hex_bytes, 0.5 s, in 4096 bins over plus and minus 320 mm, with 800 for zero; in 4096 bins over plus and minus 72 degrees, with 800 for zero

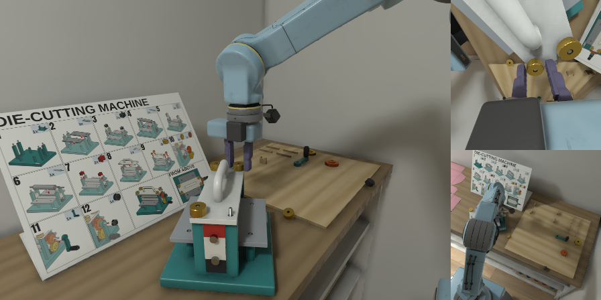R 34 193 484, 0 100 0, -84 1 54, 30. Base. Camera 336, -1 32 95, 100 3 0

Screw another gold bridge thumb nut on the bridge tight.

7D081A7FF7FF8033D996B800800800
